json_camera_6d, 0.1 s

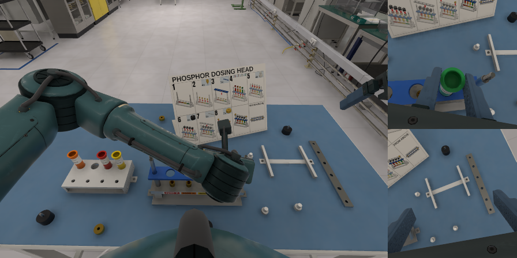R 400 -49 402, 9 27 96, 99 12 -12, 110. L 90 83 495, 20 3 98, 96 19 -20, 31. Base. Head 0 45. Camera 612, 0 -71 -70
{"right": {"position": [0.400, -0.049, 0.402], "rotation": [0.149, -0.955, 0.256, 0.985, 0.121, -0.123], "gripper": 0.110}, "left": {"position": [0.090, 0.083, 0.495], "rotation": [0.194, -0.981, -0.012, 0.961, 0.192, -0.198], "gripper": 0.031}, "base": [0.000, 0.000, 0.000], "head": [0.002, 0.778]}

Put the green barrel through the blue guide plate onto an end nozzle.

{"right": {"position": [0.400, -0.049, 0.402], "rotation": [0.149, -0.955, 0.256, 0.985, 0.121, -0.123], "gripper": 0.110}, "left": {"position": [0.090, 0.099, 0.511], "rotation": [0.195, -0.981, -0.012, 0.961, 0.193, -0.197], "gripper": 0.000}, "base": [0.000, 0.000, 0.000], "head": [0.002, 0.778]}
